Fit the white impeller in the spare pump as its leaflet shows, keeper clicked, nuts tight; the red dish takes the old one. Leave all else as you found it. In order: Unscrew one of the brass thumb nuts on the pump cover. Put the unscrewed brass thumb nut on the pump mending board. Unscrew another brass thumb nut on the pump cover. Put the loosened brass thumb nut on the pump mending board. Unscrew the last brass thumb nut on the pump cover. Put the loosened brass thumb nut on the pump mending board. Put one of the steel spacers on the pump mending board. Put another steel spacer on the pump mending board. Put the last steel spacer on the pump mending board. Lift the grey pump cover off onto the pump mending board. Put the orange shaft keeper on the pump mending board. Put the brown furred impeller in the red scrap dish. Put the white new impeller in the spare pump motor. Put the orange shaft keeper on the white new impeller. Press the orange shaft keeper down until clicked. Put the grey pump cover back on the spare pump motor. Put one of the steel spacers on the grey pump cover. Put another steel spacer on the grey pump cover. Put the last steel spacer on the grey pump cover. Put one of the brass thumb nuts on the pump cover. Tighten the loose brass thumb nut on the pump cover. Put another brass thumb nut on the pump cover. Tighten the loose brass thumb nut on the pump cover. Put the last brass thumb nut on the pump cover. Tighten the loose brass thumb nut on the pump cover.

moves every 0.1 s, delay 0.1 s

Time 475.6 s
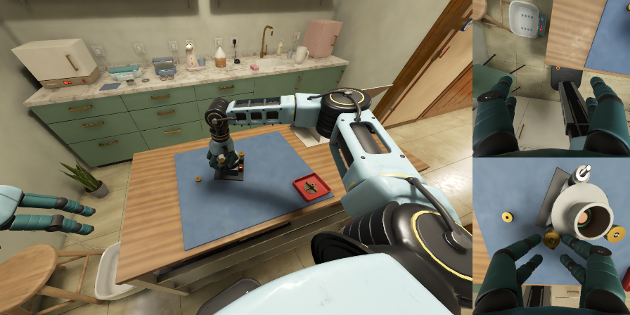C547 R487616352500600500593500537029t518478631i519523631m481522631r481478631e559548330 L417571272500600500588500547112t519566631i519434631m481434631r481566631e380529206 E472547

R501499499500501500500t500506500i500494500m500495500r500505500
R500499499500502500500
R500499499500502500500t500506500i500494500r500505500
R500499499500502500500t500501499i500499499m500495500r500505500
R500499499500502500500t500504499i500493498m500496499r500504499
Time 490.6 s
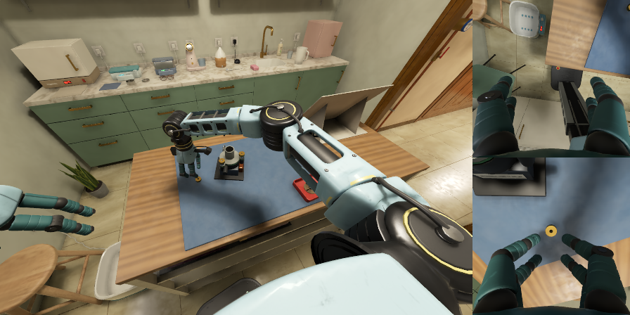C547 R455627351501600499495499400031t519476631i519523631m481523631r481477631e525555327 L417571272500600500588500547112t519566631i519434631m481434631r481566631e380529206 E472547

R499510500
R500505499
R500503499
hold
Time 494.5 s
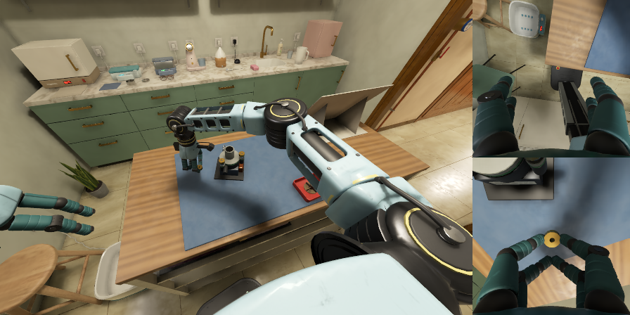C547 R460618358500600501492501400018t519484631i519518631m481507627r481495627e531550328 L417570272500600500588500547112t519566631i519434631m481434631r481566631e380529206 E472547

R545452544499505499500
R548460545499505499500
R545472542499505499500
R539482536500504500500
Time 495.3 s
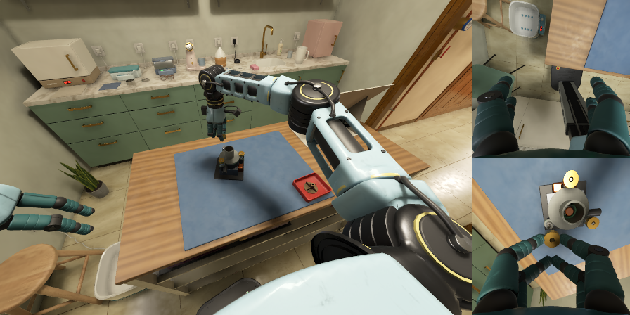C547 R482602379499600500485499401018t519484631i519518631m481507627r481495627e541544330 L417570272500600500588500547112t519566631i519434631m481434631r481566631e380529206 E472547

hold
R500501499
hold
hold
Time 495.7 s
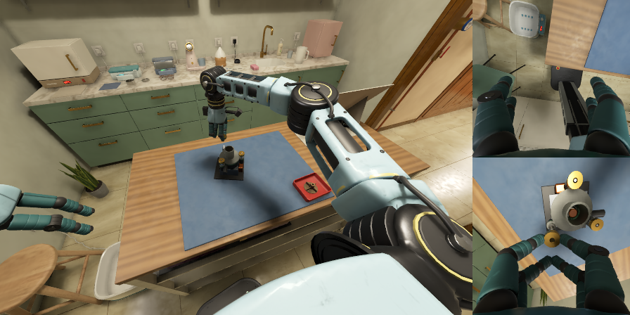C547 R482603380500600500485500401018t519484631i519518631m481507627r481495627e541545330 L417570272500600500588500547112t519566631i519434631m481434631r481566631e380529206 E472547

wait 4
R501504498
R501509498
R501515499
R501517499
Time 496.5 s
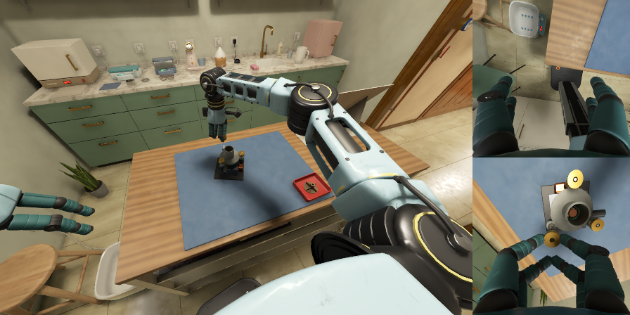C547 R482605380500600500485500401018t519484631i519518631m481507627r481495627e541546330 L417570272500600500588500547112t519566631i519434631m481434631r481566631e380529206 E472547

R501517499
R501515499
R501511499
R501508499
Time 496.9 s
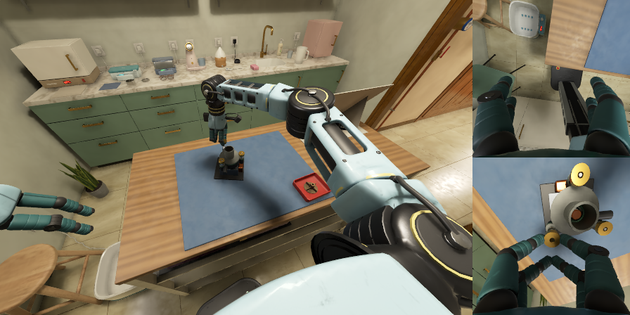C547 R482611380500600500485500401018t519484631i519518631m481507627r481495627e541548330 L417570272500600500588500547112t519566631i519434631m481434631r481566631e380529206 E472547

R501507499
R501507499
R501506499
R501505499
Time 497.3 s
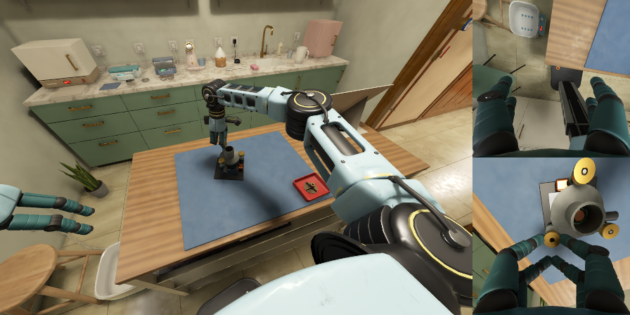C547 R482613380500600500485500401018t519484631i519518631m481507627r481495627e540550330 L417570272500600500588500547112t519566631i519434631m481434631r481566631e380529206 E472547

hold
hold
R501500498
hold
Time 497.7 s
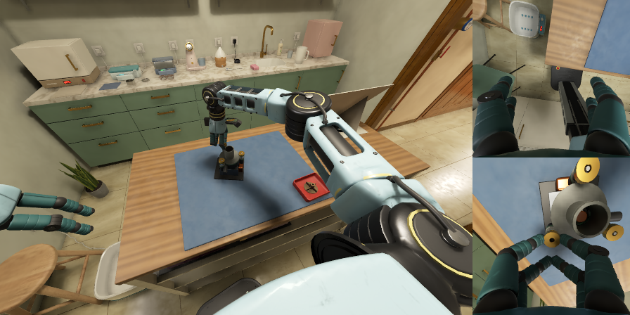C547 R482614380500600500485500401018t519484631i519518631m481507627r481495627e540550330 L417570272500600500588500547112t519566631i519434631m481434631r481566631e380529206 E472547

hold
R502500501500521499500
R504500504500541499500
R505501506500557499500
R507501506500562500500
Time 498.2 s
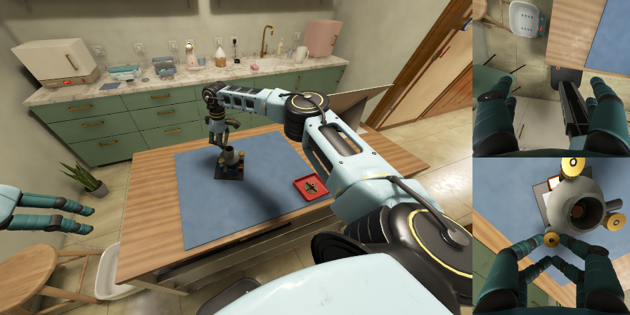C547 R483615381501600500452500412018t519484631i519518631m481507627r481495627e539550330 L417570272500600500588500547112t519566631i519434631m481434631r481566631e380529206 E472547

R509500505500564500500
R510500504500564500500
R510500502500564500500
R511500500500564500500
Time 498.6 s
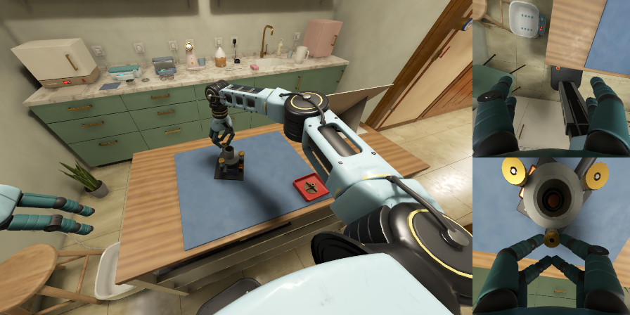C547 R485615383501600499406500467018t519484631i519518631m481507627r481495627e540550330 L417570272500600500588500547112t519566631i519434631m481434631r481566631e380529206 E472547

R511500498500564500500e507495501
R510500497500560500500
R508500497500543500500
hold
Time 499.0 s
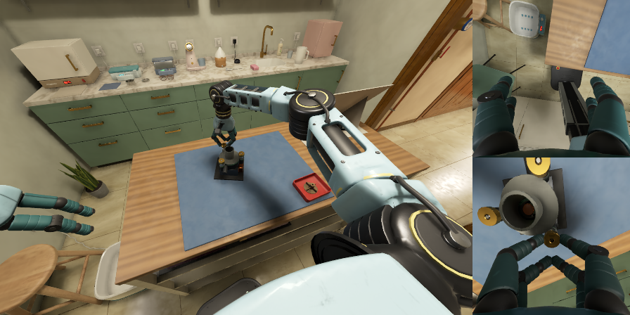C547 R488615383500600499406500534018t519484631i519518631m481507627r481495627e543549331 L417570272500600500588500547112t519566631i519434631m481434631r481566631e380529206 E472547

R502500498500508500500
Ri499479491
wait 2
Rt500506498i500489496m500496498r500504498
R499499499500496500500t499500500i500500501m500501500r500501500
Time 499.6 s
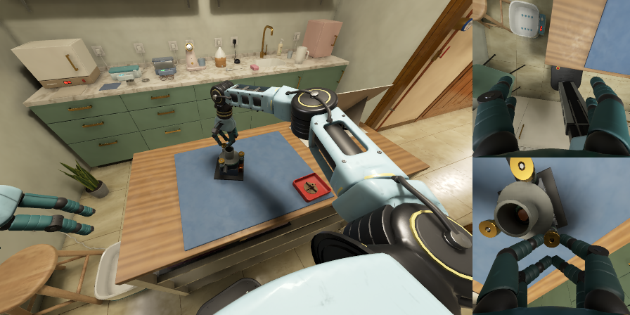C547 R489615383500600499408500540018t519484631i519518631m481507627r481495627e543549331 L417570272500600500588500547112t519566631i519434631m481434631r481566631e380529206 E472547

R497499500500479500500t500498500i500502500m500502500r500498500
R494499500501459500500t500496500i500504500m500504500r500496500
R491499500501445500500t500495500i500505500m500508502r500490502
R490499499501439500500t500495500m500510503r500488503
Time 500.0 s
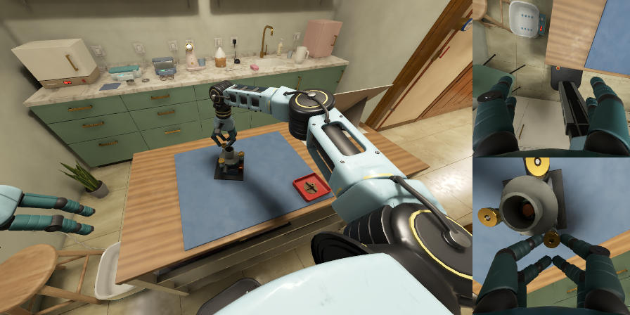C547 R487615384500600500400500505026t518480631i519522631m481511628r481491627e541549330 L417570272500600500588500547112t519566631i519434631m481434631r481566631e380529206 E472547

R491499497500438500500t500498500i500501500m500510503r500488503
R492499495500437500500m500507502
R493499493500437500500m500505501r500495502
R494500492500437500500r500497501
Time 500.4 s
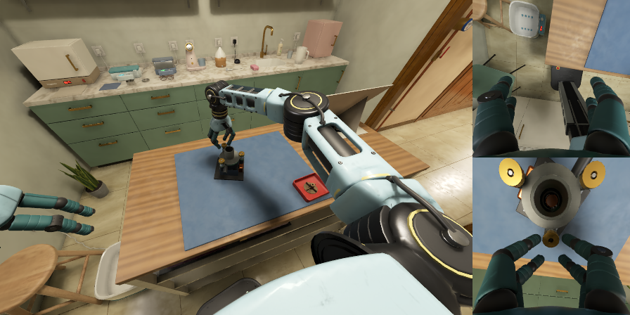C547 R484615383501600500422500437030t518478631i519523631m481520630r481480630e539550330 L417570272500600500588500547112t519566631i519434631m481434631r481566631e380529206 E472547

R495500490500437500500r500498501
R496499490500441500500
R498499493501458500500
R500499496500477500500r500499500
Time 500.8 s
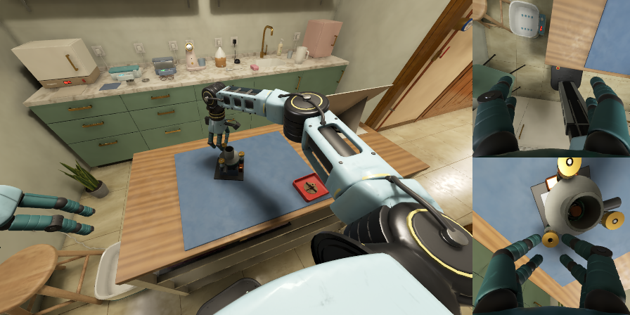C547 R482615380501600500478500403029t518478631i519523631m481522631r481478631e540550330 L417570272500600500588500547112t519566631i519434631m481434631r481566631e380529206 E472547

hold
hold
hold
hold
R501499498501501500500t500505500i500495500m500496500r500505500
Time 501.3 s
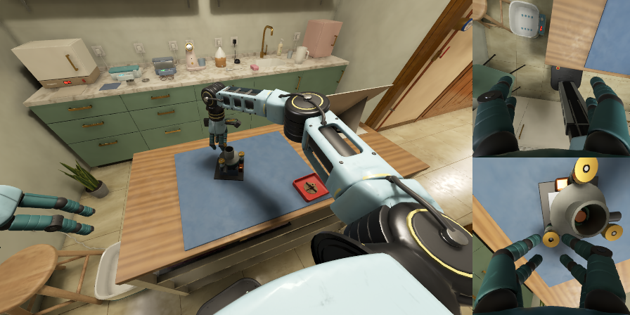C547 R482615380501600500485500401029t518478631i519523631m481522631r481477631e540551330 L417570272500600500588500547112t519566631i519434631m481434631r481566631e380529206 E472547

R501499499501502500500
Rt500505500i500495500r500505500
R501500499500502501500t500499500i500495500m500496500r500505500
R501500499500502501500t500499500i500495500m500496501
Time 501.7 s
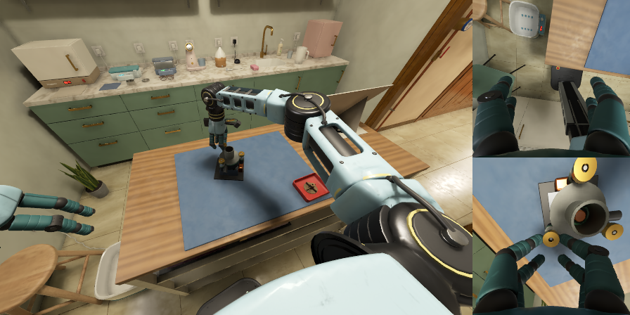C547 R482615380501600500483501401021t518481631i519519631m481518631r481483631e540550330 L417570272500600500588500547112t519566631i519434631m481434631r481566631e380529206 E472547

R502500499500506500500t500503499i500497499m500499500r500502499
R503500502500522500500t500509497i500491496m500492497r500509496
R504501505500540500500t500513495i500483492m500486493r500515493
R505501507500554500500t500514495i500481492m500484493r500516493
